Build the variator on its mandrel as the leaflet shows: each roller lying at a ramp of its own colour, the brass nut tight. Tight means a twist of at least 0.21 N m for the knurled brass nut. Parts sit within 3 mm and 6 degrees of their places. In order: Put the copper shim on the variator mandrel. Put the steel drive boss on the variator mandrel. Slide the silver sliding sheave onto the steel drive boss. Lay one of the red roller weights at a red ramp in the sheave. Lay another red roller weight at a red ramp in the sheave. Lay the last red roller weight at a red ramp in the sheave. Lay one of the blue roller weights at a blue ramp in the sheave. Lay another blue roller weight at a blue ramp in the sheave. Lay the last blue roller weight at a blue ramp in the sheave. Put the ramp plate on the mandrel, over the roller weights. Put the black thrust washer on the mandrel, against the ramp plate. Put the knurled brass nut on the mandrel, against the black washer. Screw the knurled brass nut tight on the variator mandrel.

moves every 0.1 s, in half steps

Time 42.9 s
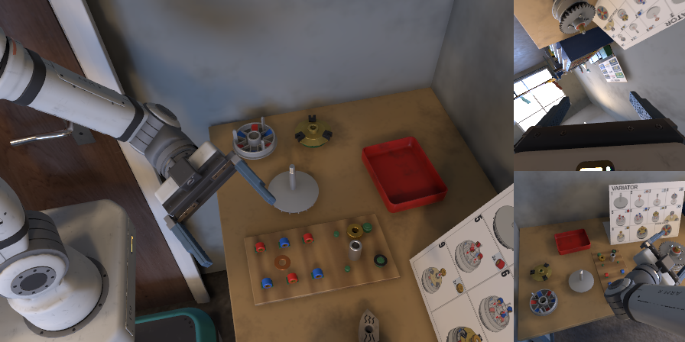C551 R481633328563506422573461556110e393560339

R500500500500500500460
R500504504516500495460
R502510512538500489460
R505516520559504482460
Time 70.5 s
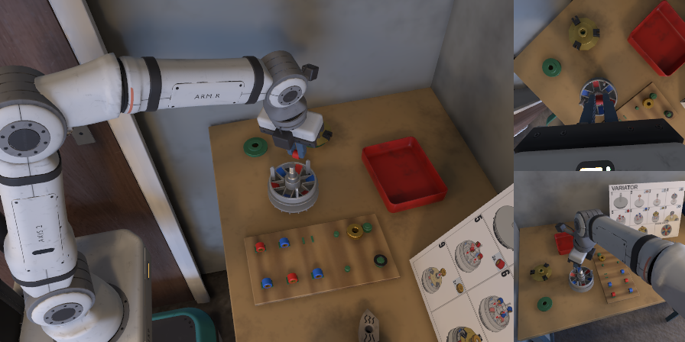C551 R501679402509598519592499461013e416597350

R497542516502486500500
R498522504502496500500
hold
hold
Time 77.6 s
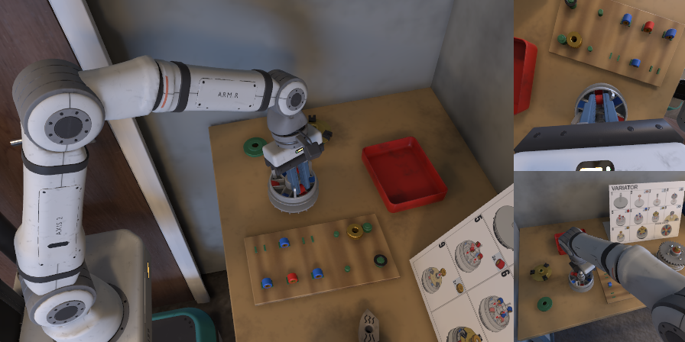C551 R502696391513597481417500445013e423601358

R500500500
hold
R500498500500500500515
R500498500500500500503
R500496500
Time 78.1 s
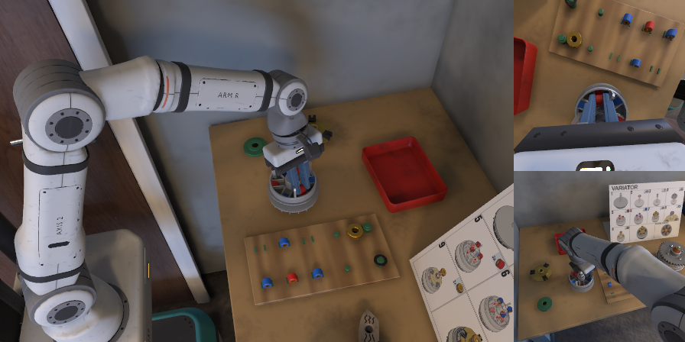C551 R502696391513597481417500445017e423601358

R498478504
R496456506
R494442500500496500500
R496442490500490500500
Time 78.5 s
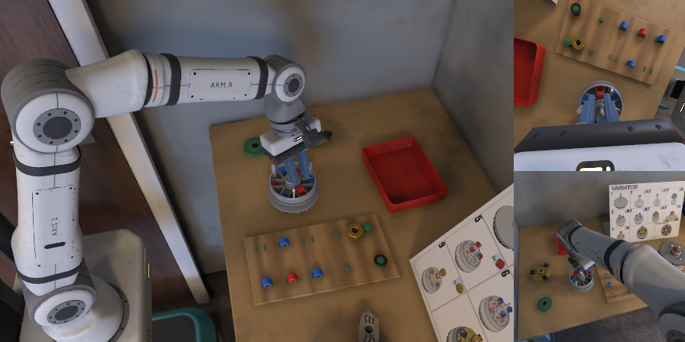C551 R502686392513597481418500443016e421599357

R495464466502472498500
R492490440502452496500
R489508414502438496500
R487520402502432494500
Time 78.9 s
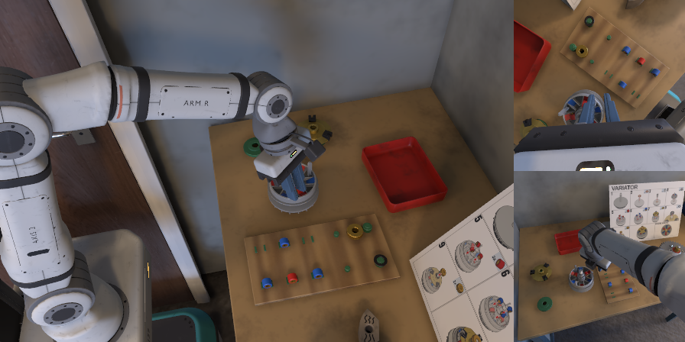C551 R500685377521597489444503417016e411595348

R486528394500430492500
R484534394496430490500
R487540398494432486500
R487542406494436486500
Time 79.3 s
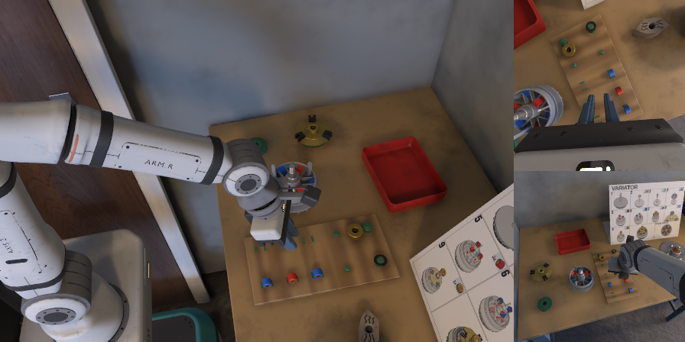C551 R497693355532595501492503400016e400593339

R490540426494448488500
R494538448494464490500
R497524474494480494500
hold
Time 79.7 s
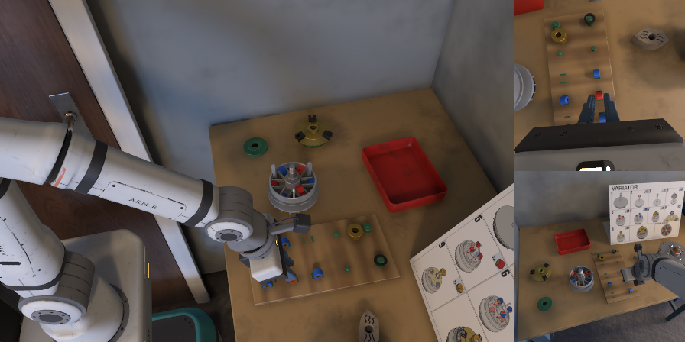C551 R496700346536593505516499401016e398592337

R500500500
hold
R500502500500500500508
R500516500
R500532500
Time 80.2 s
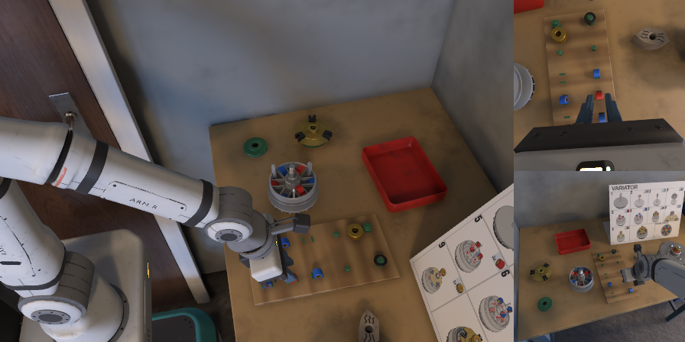C551 R496700346536593505516499401021e399592337

R500536500
R500530500
R498518500
hold
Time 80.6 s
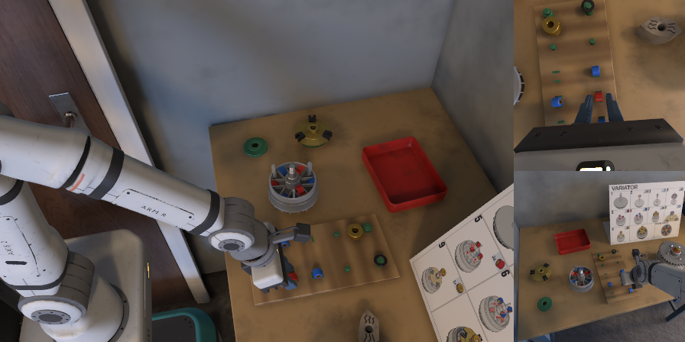C551 R496707346536593505516499401024e404593338

hold
hold
R502500500500500500476
hold
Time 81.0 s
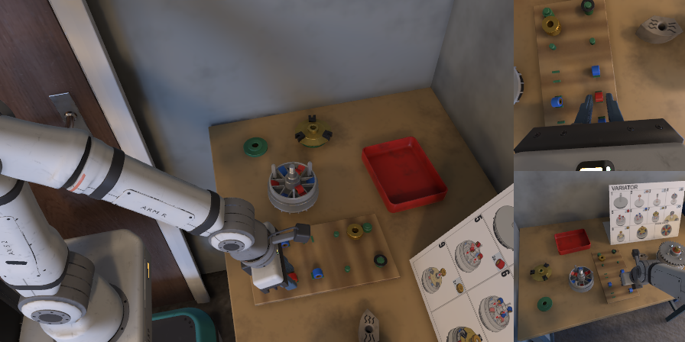C551 R496707346536593505516499401023e404593338

hold
hold
hold
hold
R500496502500500502500
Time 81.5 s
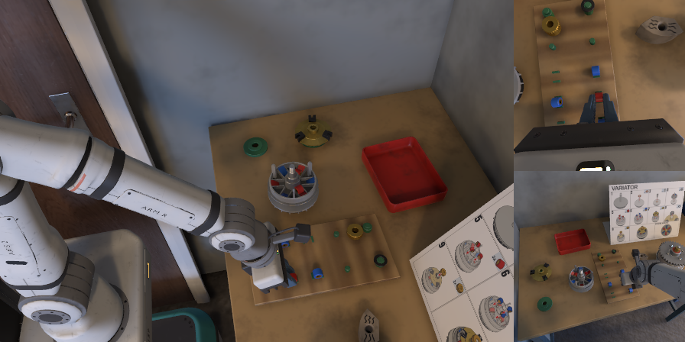C551 R496707346536593505516499401013e404593338

R498474510500500506500
R497448522500502510500
R494432550499502518500
R493426578499504528500
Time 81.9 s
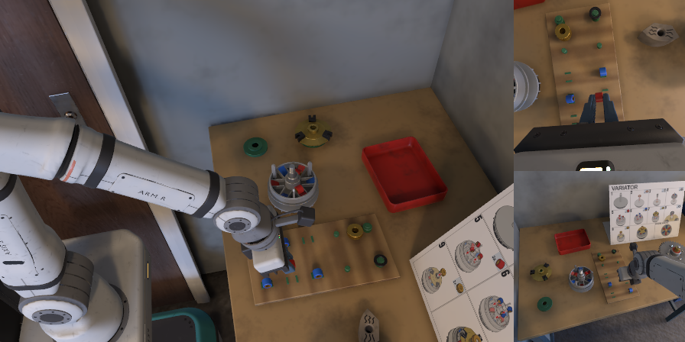C551 R495698352529596504515500401013e400593338

R491428596497504534500
R489432604497504536500
R490440608497504536500
R490450612497506536500
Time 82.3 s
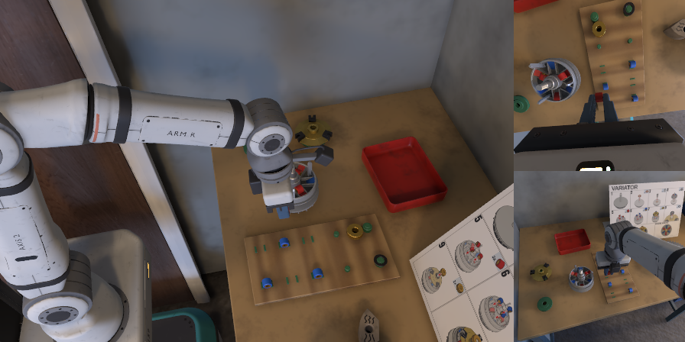C551 R493683373505600501511500401013e408594343

R488470614497506536500
R490490610497504536500
R493518580497504528500
R496540546499502518500
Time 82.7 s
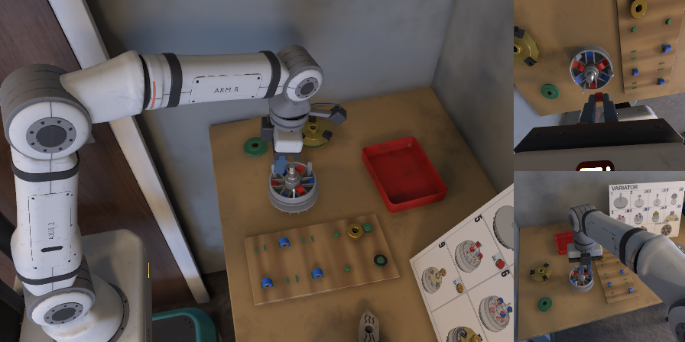C551 R491680394481598498507499400013e422599354

R497534520
hold
hold
hold
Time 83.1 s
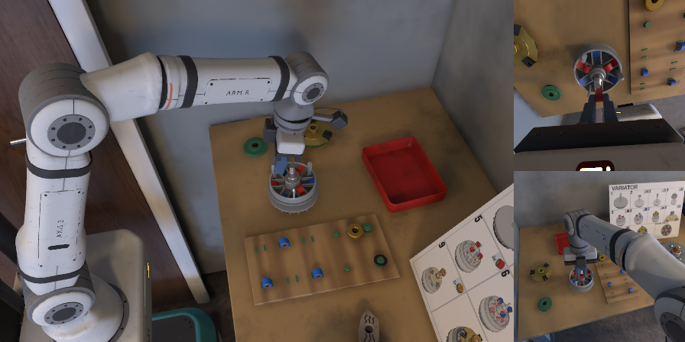C551 R491684397478598498507500400013e425601356

R498522500500502500500
R498542498500504500500
R498544500
R500534500
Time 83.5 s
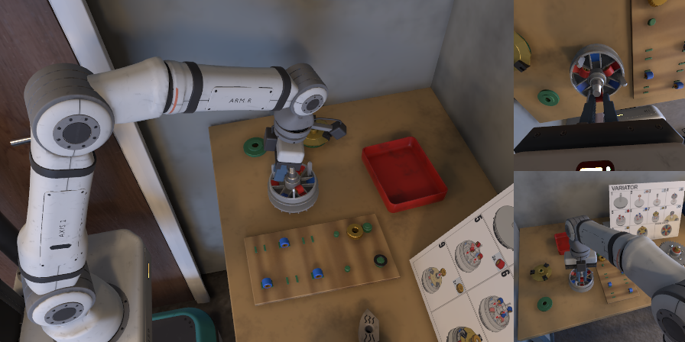C551 R491691397478598499505500400013e427602357

R500528500
R500524500
R500514500
hold
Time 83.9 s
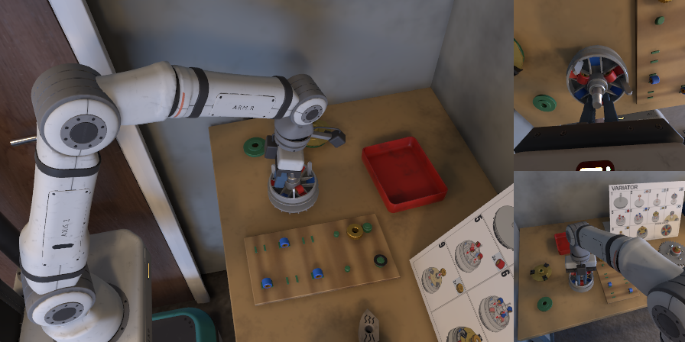C551 R490696397478598499505500400013e428603358

hold
hold
R498498500500500500515
R498500498500500500503
R502486500
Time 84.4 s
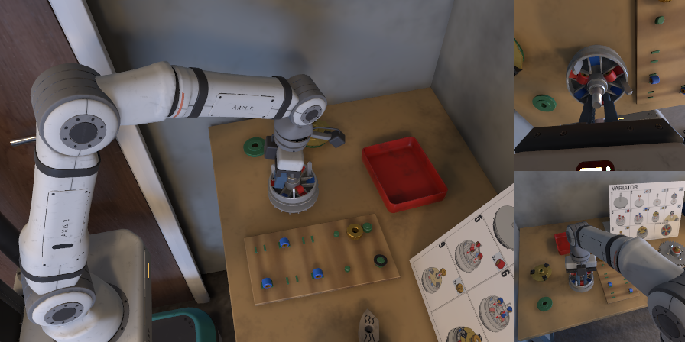C551 R490696397478598498505500400019e428603358

R508462500
R508440494500500496500
R503428480502498488500
R502450452505492472500
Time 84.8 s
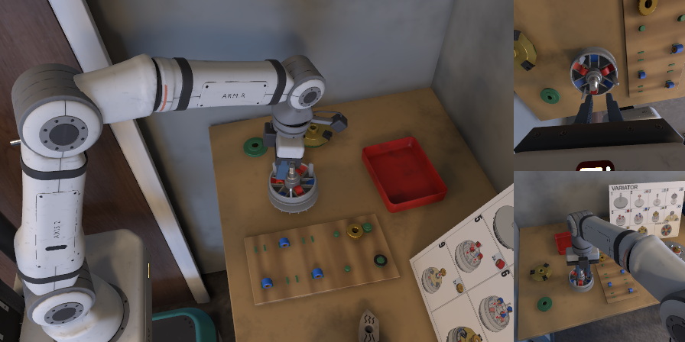C551 R492683394485599499507500400019e424600355

R505492414508488452500
R504532394508486444500
R504556392506486442500
R505566410504488452500
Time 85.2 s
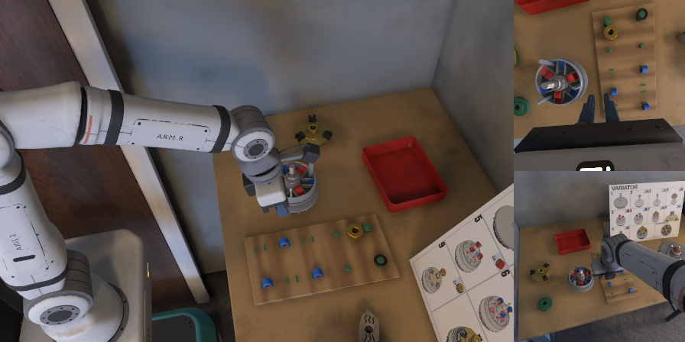C551 R493691373524597506517501402016e403593342

R504562438503492466500
R503546466499496480500
R500522486498498490500
R498506496
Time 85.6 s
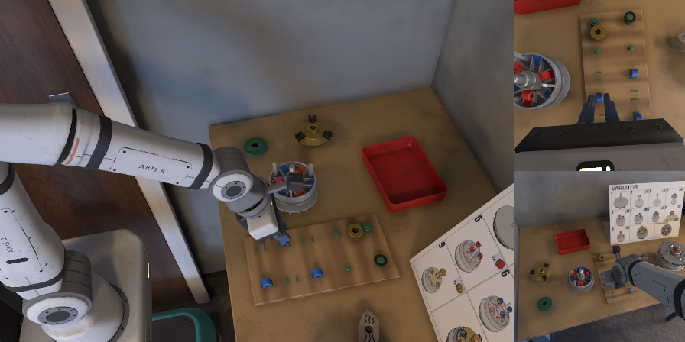C551 R493699366536593507521499402016e399592340

R500500500500500500500
hold
hold
R500518500500500500508
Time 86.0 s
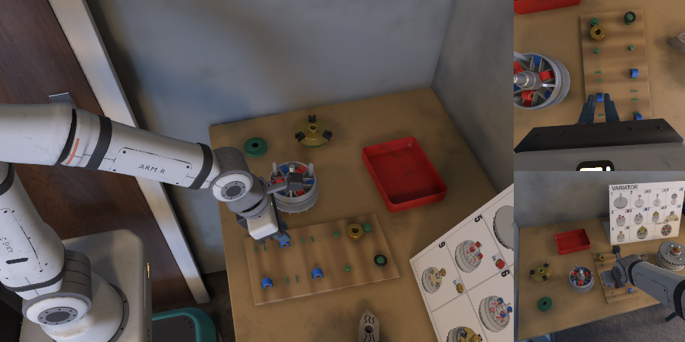C551 R493699366536593507521499402016e399592340

R500534500
R500536500
R500528500
R500516500
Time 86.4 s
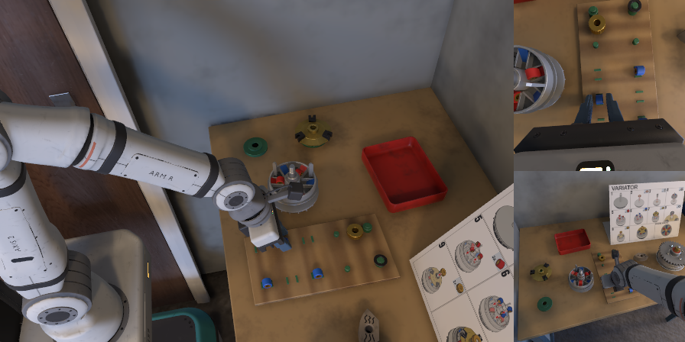C551 R493706366536593507521499402024e404593341

R500506500
hold
hold
R500500500500500500476
hold
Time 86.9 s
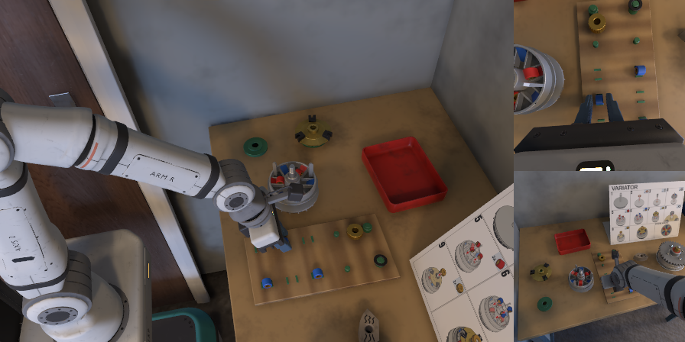C551 R493707366536593507521499402024e404593341

hold
hold
hold
hold
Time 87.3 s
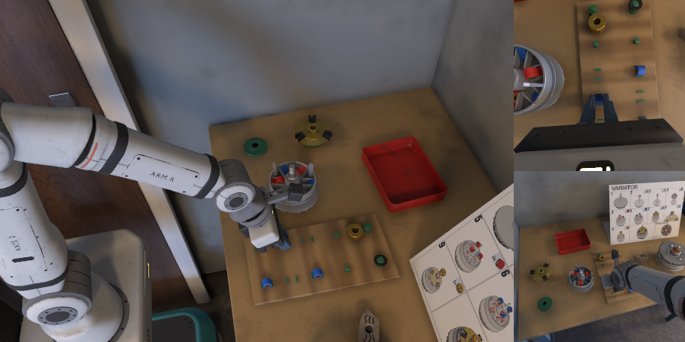C551 R493707366536593507521499402013e404593341

R500494500
R502470506
R507440516500502502500
R513416538500506506500
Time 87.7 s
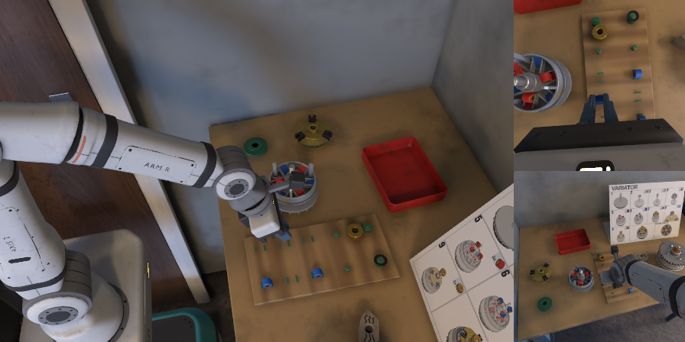C551 R494698369535593507519500402013e401593340

R524408559500510510500
R531412579498512510500
R535424589498512512500
R535450595498512512500
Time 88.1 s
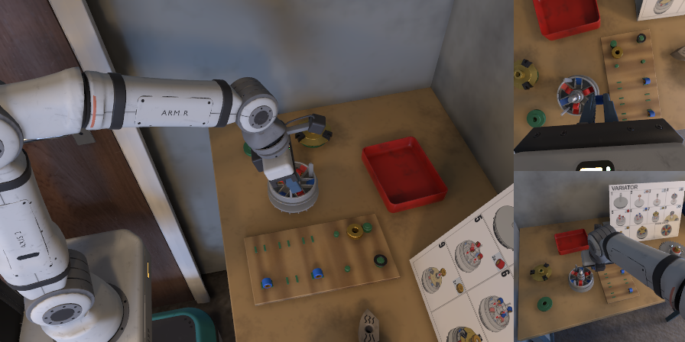C551 R501680385528596503510500401013e404593344

R535478591500512512500
R526516565500508508500
R513542536500504504500
R504534512
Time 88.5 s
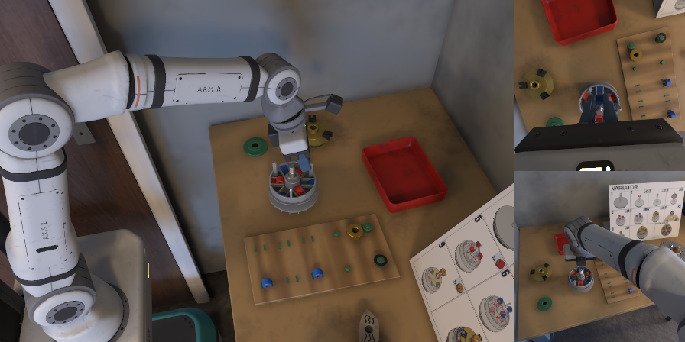C551 R505684397522597500505499400013e416597352

hold
hold
hold
R500514498500514500500
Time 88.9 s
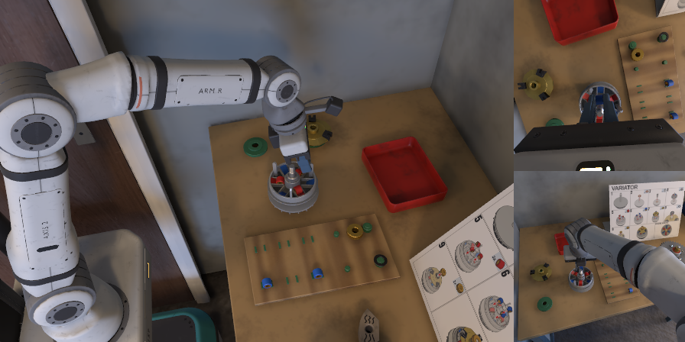C551 R505685397523597501504500400013e416597353

R498528496500526500500
R498540498500520500500
R500542498
R500538498
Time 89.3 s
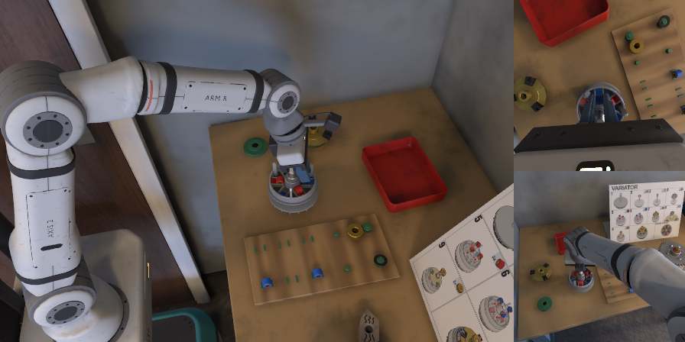C551 R505693397523597498492500400013e419598355

R500528500
R498516500
hold
hold
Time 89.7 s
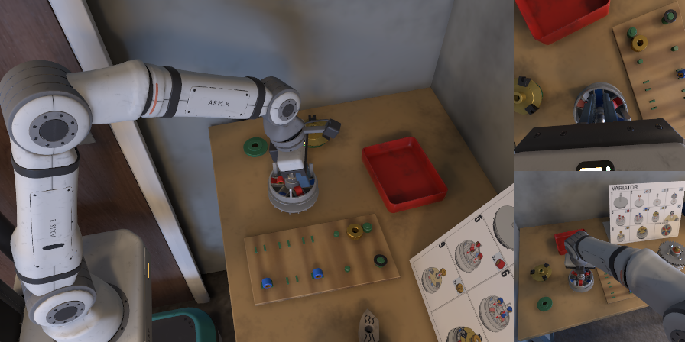C551 R505696397523597498493500400013e420599355

hold
hold
R500498500500500500514
R500498500500500500503
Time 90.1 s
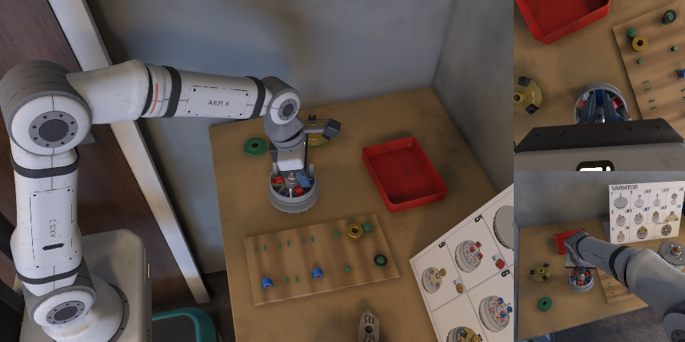C551 R505696397523597498493500400013e420599355

R500496500
R496478500
R492458500
R494438496
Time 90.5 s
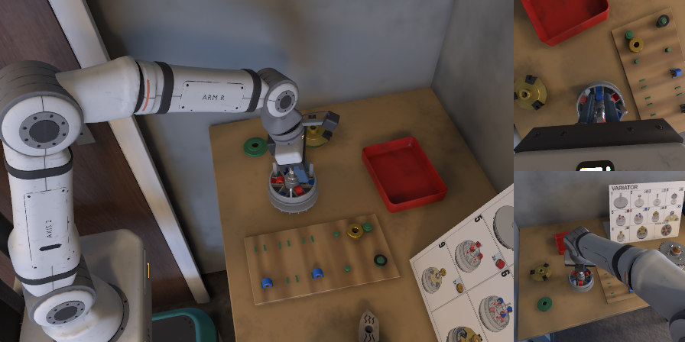C551 R504691397523597498493500400016e418598354

R500432488500498498500
R505450456500492494500
R507480422500486492500
R511506400502484492500
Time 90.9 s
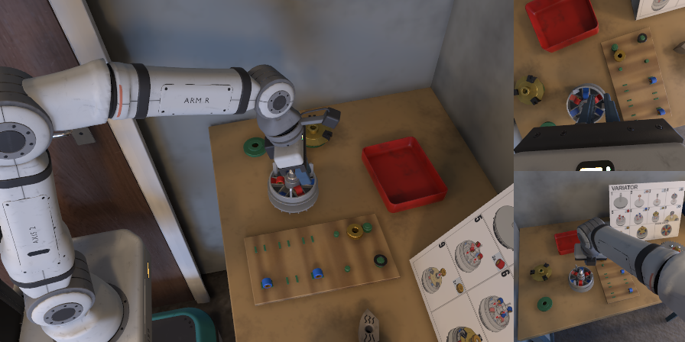C551 R505682385527596500500500400016e412595348

R512522394502482490500
R512532394500484490500
R511540396500484490500
R511548400500484490500
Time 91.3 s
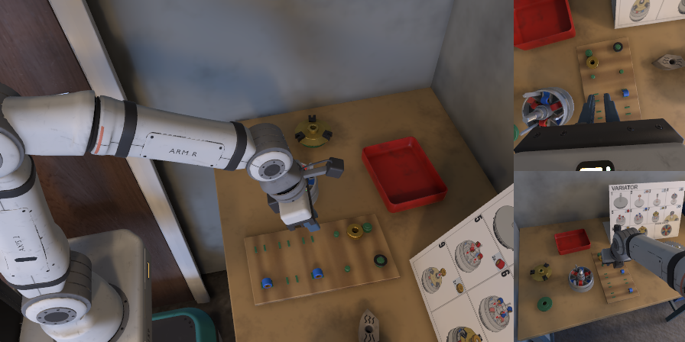C551 R508689363533594505513501401016e407594341

R511550406500486490500
R508546428498490492500
R504540452498492494500
R501524478
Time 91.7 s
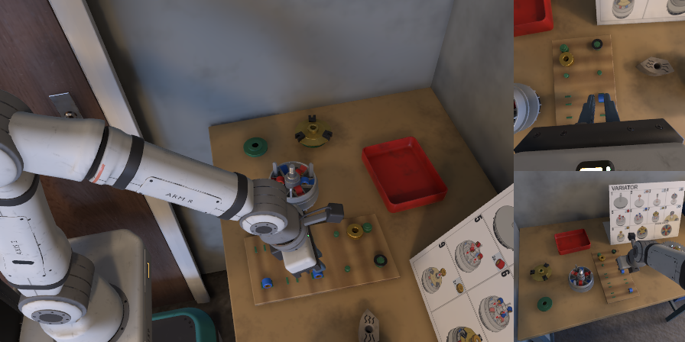C551 R509699349538592508520500402016e409594338

hold
R500500500
hold
R500502500500500500508
R500516502
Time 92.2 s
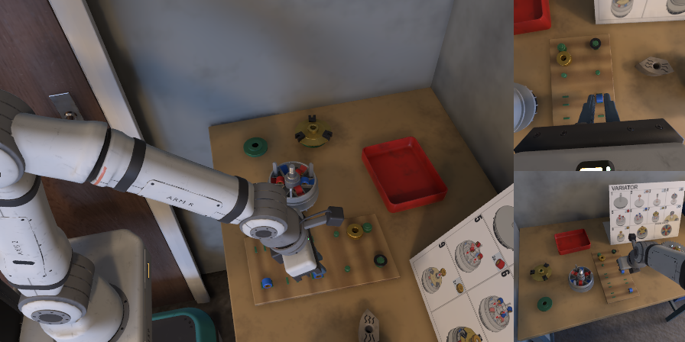C551 R509699349538592507520499402016e410594338

R500532502
R500536500
R500530500
R500516500
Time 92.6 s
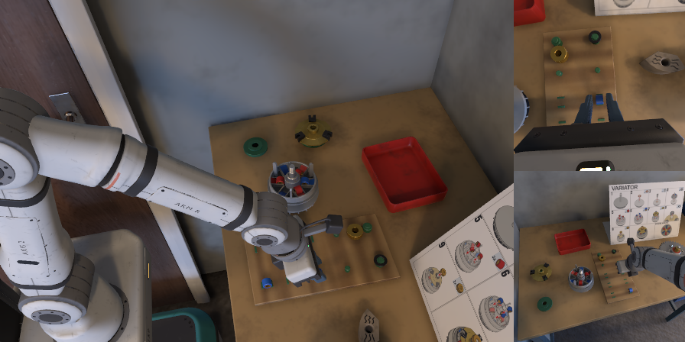C551 R509706349538592507520500402024e414595338

hold
hold
hold
R500500500500500500476
hold
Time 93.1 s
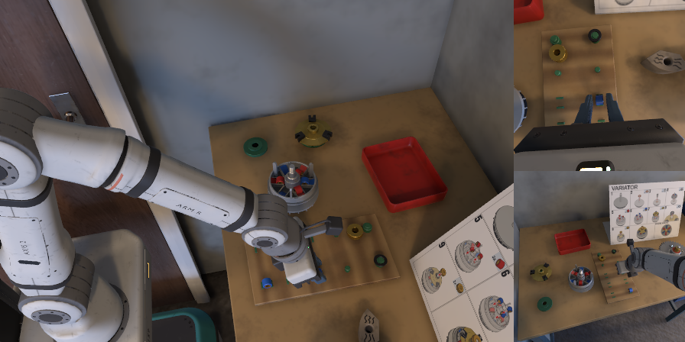C551 R509707349538592507520500402024e415595339

hold
hold
hold
hold
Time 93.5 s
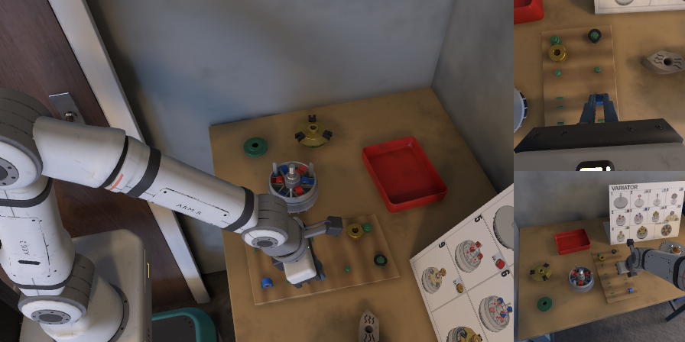C551 R509707349538592507520500402013e415595339

R498496500500498502500
R498478506498492502500
R497456516494482502500
R489440536488460506500
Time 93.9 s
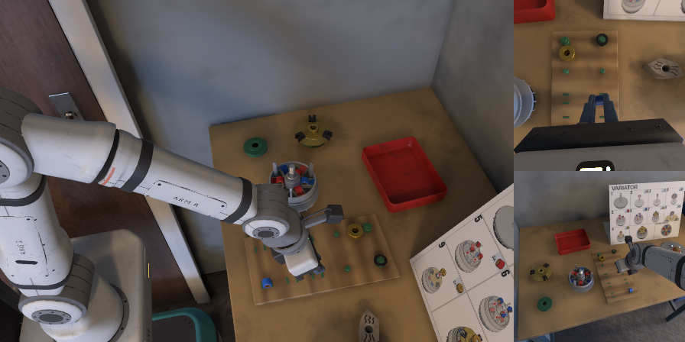C551 R509700351535593508530497405013e412595339

R484434559484440511500
R482434575484430513500
R479436581486426512500
R477440585488424512500
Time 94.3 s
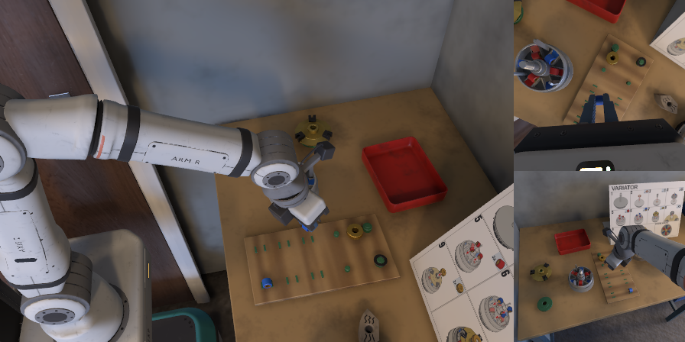C551 R504686367522597512574491433013e408594341

R477446589490422510500
R477452589494422510500
R477458589498422510500
R477468589502422508500
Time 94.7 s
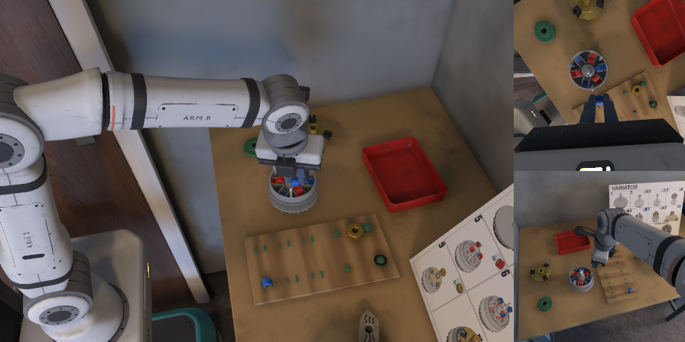C551 R500677383509599515597495478013e411595345

R479480587504424508500
R479502581506424508500
R480524573508430506500
R488544550506452504500
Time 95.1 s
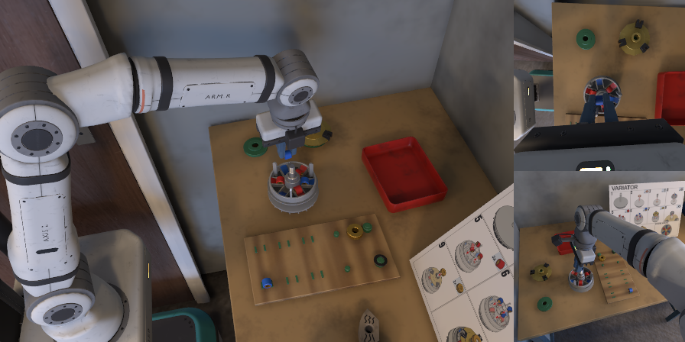C551 R495678402492598519593500537013e418597351

R493552526504476502500
R498538510502490500500
hold
hold
